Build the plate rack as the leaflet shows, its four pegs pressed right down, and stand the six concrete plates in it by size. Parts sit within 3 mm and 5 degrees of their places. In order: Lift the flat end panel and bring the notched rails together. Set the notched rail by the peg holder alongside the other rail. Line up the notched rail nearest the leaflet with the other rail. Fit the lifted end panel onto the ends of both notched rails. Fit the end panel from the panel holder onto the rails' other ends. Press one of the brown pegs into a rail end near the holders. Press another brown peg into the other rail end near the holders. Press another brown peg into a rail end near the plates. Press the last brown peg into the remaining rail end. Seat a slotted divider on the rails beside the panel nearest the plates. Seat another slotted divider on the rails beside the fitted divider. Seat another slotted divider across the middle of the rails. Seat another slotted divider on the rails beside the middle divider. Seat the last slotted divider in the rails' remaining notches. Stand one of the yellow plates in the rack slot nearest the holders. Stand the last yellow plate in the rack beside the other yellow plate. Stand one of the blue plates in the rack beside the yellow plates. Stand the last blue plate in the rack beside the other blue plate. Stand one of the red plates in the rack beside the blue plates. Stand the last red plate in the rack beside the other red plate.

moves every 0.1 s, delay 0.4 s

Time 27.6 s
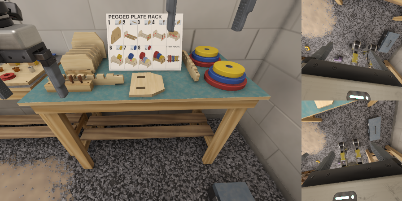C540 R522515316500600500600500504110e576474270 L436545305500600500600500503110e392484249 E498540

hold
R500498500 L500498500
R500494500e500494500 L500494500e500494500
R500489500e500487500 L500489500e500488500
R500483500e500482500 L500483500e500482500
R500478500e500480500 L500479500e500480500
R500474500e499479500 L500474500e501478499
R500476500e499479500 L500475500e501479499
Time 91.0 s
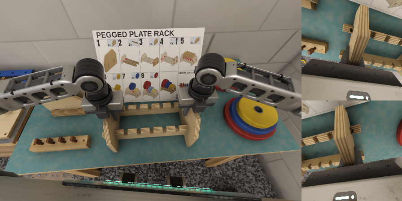C556 R533612308500600500600500509015e599561280 L463611302500600500600500508015e394562282 E504556

R498500500500500500519 L501501500500500500519
hold
hold
hold
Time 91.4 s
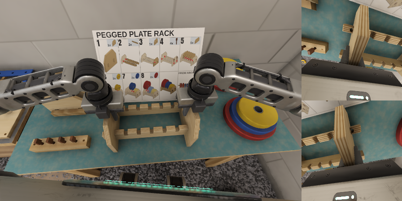C556 R533612308500600500600500509015e599561280 L463611303500600500600500508019e394562282 E504556

hold
hold
hold
hold
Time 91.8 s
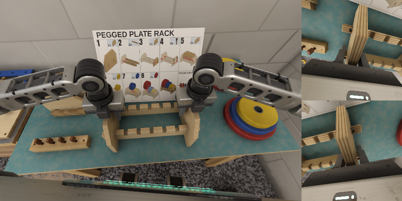C556 R532612309500600500600500509034e598561280 L464611303500600500600500508034e395562282 E504556

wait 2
R500498500 L500497500
R500491500e500491500 L500491500e499489501
R500482500e500482500 L500483500e499480500
R500477500e500477500 L500477500e499477500
R500475500e500477501 L500474500e500477501
R500475500e500478501 L500475501e500478501
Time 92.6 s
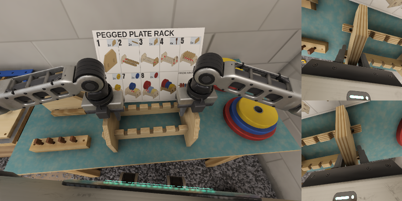C556 R532611308500600500600500509034e599561280 L464611302500600500600500508034e395562283 E504556

R500477500e500479500 L500478500e500479500
R500483500e500480499 L500483499e500480499
R500492500e500486499 L500491500e500486498
Re500495499
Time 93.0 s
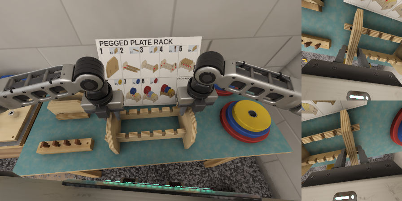C556 R532610308500600500600500508034e599562280 L463609303500600500600500508034e395562283 E504556

hold
hold
hold
R504488500 L498490498500503500500
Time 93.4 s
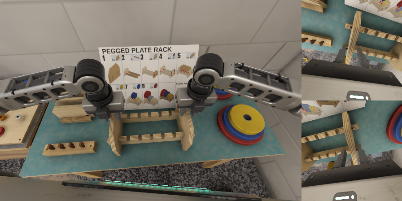C556 R532612309500600500600500508034e599561280 L463612303500600500600500508034e395562282 E504556

R510479500500500500515 L494482497501506500500
R525482502 L489484495501511499500
R540491503500500500511 L486491493500516499500
R547500503 L485497493500519500500
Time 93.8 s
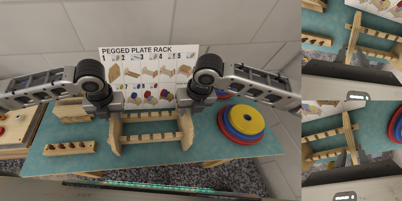C556 R533610308500600500600500509034e599560280 L463610302500600500600500507034e394561283 E504556

R547507503500500500516 L485501493501519500500
R547511503 L484506493501518500500
R546511504500500499516 L484508493500518500500
R545511503 L486509493500518499500
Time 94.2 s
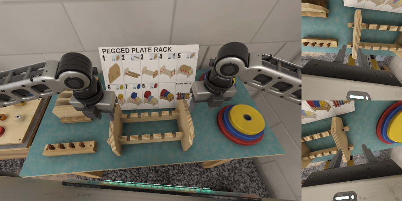C556 R548605310499600500600500508061e610555272 L458605300501600501599500484034e388556279 E504556

R541511503500500500508 L486511493500518499500
R533509502 L485512493501518500500
R523506502 L486512494501519500500
R512503501 L486512493500519499500
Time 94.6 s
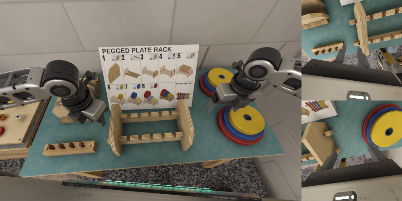C556 R568610311500600500600500509092e619550260 L451608296502600501591499458034e382552272 E504556

L486512493500518499500
L485513493501518500500
L485513493501518500497
L486512494501518500500
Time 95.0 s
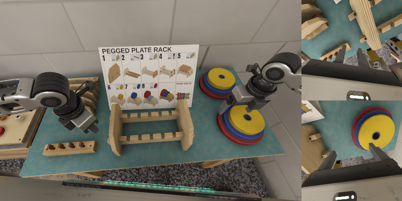C556 R579613312500600500600500509100e622548255 L444614293503600501572499431034e377549265 E504556

L486512494500518500500
L485512493500518499500
L485513493501519499500
L486513493501519500500
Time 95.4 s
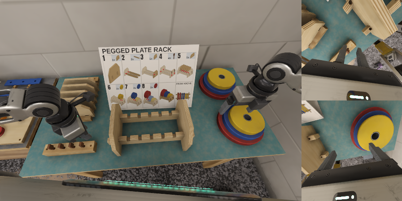C556 R579613312500600500600500508100e622548255 L438620290504600502551500414031e374545259 E504556

L486512493500518500500
L487510494500516499500
L490509495501513499500
L494505497501507500500
